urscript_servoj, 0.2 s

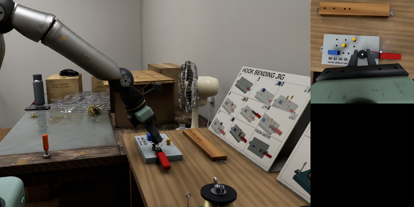R joints 5 13 14 114 -10 23 9, 579 76 65, 50 7 -87, 14 -99 0, 26. Torso joints 394. Base. Camera 376 -798 374, 22 95 -21, 97 -23 -1
servoj([0.0803, 0.2343, 0.2524, 1.9909, -0.1713, 0.4034, 0.1499])
rq_move(196)
set_torso([0.394])
set_base([0.000, 0.000, 0.0000])

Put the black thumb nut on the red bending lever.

servoj([0.0804, 0.2350, 0.2521, 1.9924, -0.1715, 0.4010, 0.1499])
rq_move(158)
set_base([0.000, 0.000, 0.0001])
